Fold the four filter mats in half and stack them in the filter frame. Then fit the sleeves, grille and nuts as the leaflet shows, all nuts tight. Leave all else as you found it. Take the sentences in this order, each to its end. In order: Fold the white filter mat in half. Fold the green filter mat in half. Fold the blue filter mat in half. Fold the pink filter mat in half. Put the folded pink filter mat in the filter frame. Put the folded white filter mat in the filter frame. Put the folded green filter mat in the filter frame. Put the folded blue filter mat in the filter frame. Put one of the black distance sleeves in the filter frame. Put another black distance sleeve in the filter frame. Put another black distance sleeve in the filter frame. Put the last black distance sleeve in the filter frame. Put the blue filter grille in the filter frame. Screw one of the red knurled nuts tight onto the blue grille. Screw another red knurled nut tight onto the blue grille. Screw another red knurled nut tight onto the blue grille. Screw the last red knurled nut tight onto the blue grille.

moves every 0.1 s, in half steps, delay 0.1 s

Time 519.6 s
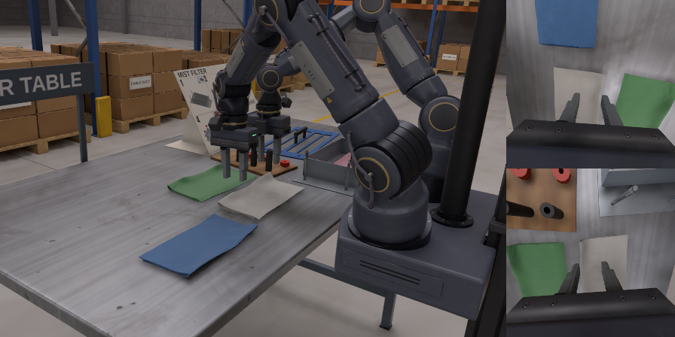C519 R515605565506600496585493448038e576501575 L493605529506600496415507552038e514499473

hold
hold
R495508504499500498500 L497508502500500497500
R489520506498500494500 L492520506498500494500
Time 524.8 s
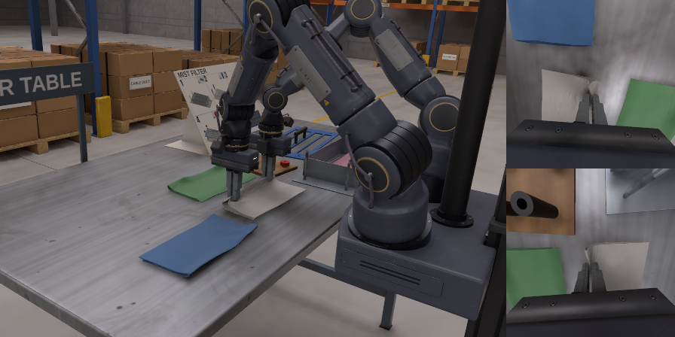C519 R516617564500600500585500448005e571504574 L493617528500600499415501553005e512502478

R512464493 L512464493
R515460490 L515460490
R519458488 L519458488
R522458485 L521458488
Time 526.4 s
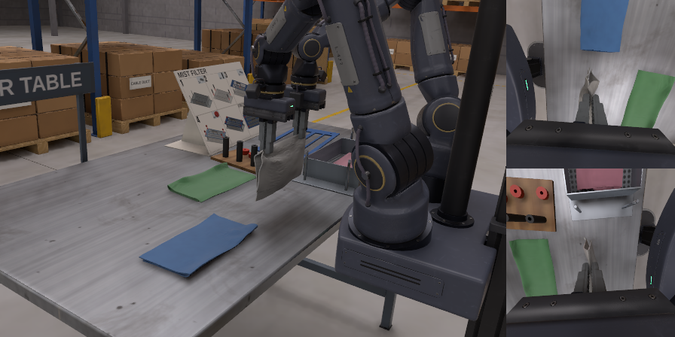C519 R535582553500600501585500448005e601486567 L512582516500600500415500553005e532485452

R531464481 L532464482
R532468482 L532468482
R531470481 L531470481
R531474481 L529474482
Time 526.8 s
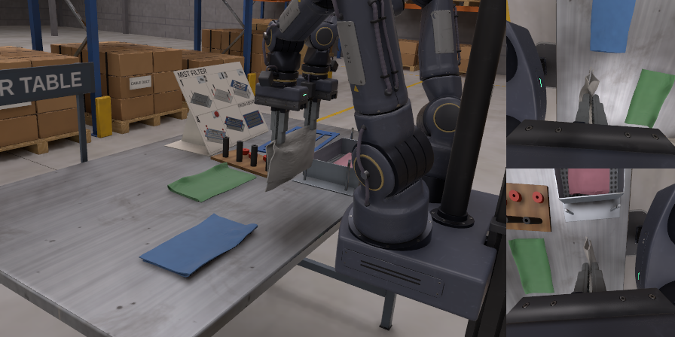C519 R541575549500600501585500447005e609484565 L519575513500600500415500553005e538483445

R529476482 L529476482
R528480483 L528480483
R525484483 L526482485
R524486486 L524486486
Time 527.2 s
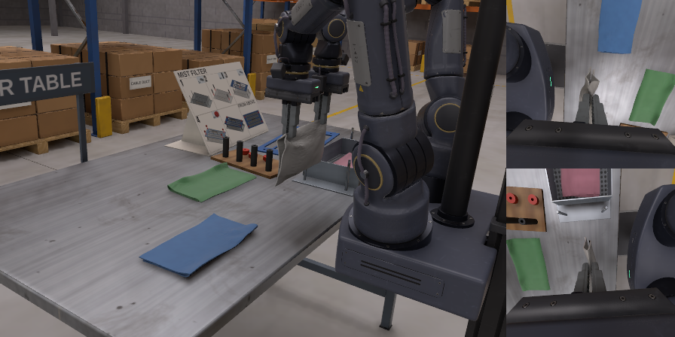C519 R546570545500600501585500447005e616483564 L524570509500600500415500553005e542482440

R523488487 L522488485
R515492490 L515492490
hold
hold
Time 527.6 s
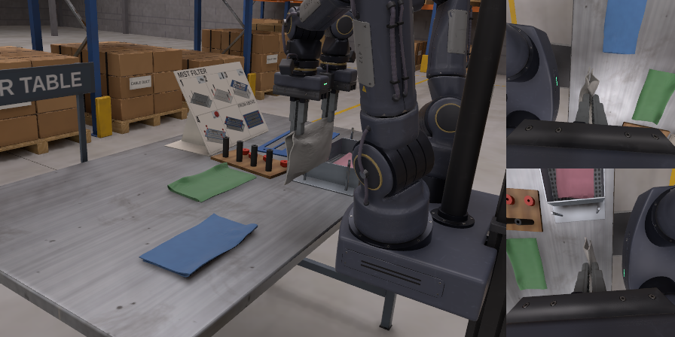C519 R550568543500600501585500448005e620483563 L528568507500600500415500553005e544482436

hold
hold
hold
hold
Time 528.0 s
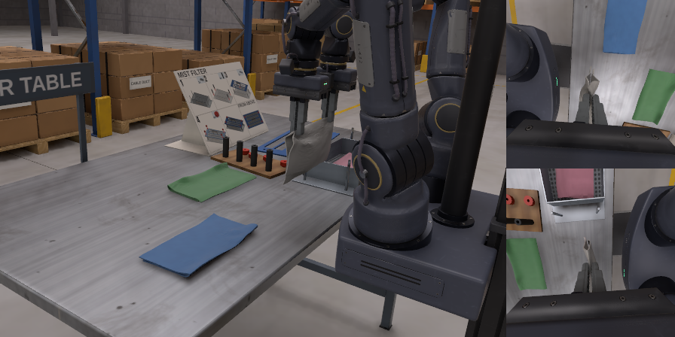C519 R550569543500600501585500448005e620483563 L528568507500600500415501553005e544482436

hold
L502500499
hold
hold
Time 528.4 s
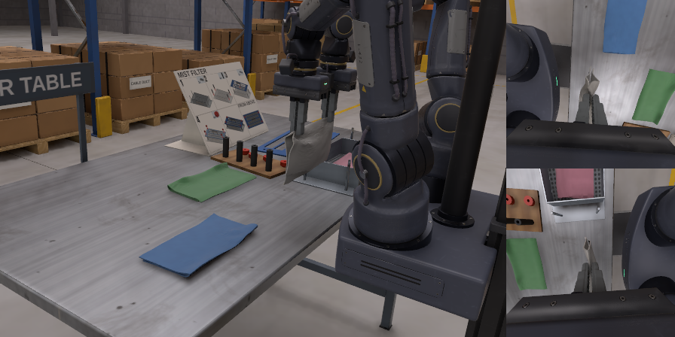C519 R550569543500600501585500448005e620483563 L528568507500600500415501553005e544482436

hold
hold
hold
hold
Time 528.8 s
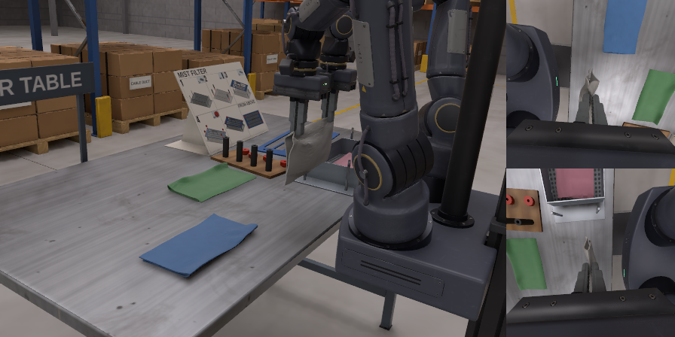C519 R550569543500600501585500448005e620483563 L527568507500600500415501553005e544482436

hold
hold
hold
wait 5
B500495500
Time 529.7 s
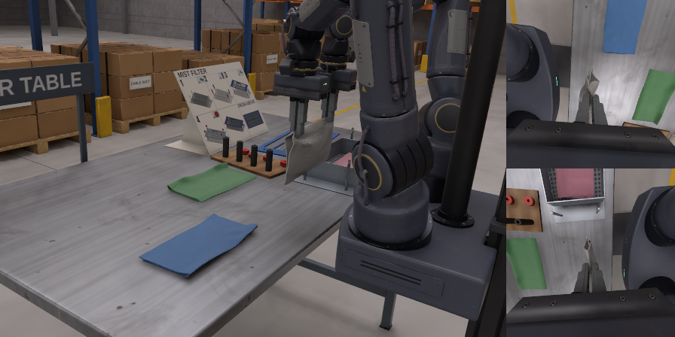C519 R550569543500600501585500448005e620483563 L527568507500600500415500553005e544482436

B500486500
B500475500
B500465500
B500456500
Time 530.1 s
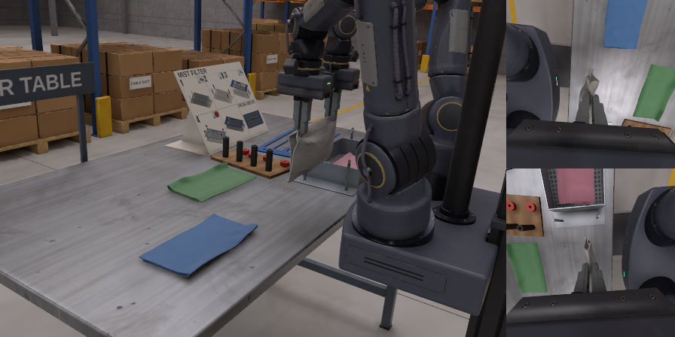C519 R553569549500600501585500448005e623483567 L531568513500600500415501553005e547482440

B500448500
B500440500
B500436500
B500432500
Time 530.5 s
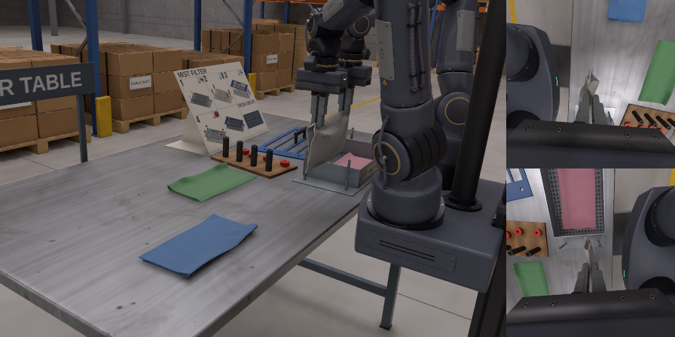C519 R566569568500600501585500448005e635483585 L544568532500600500415500553005e558482458

B500431500
B500431500
B500432500
B500435500
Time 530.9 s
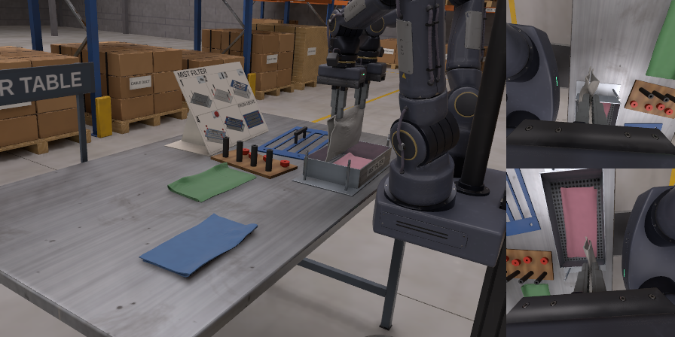C519 R582569593500600500585500448005e650483609 L559568556500600500415500553005e574482482

B500440500
B500446500
B500454500
B500464500
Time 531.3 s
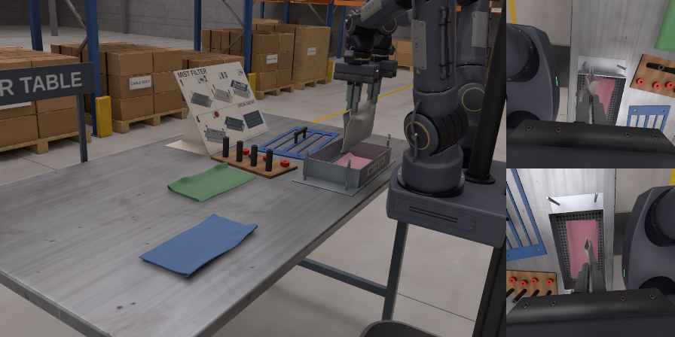C519 R595569613500600500585500448005e664483631 L573568577500600499415500553005e588482504

B500474500
B500485500
hold
hold
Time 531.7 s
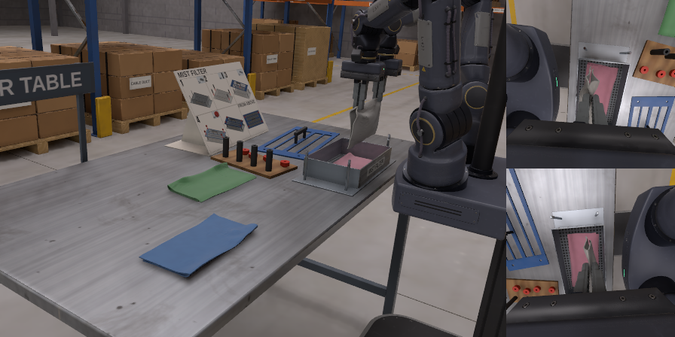C519 R600569621500600500585500448005e670483640 L578568585500600499415500553005e594482513

hold
hold
hold
hold
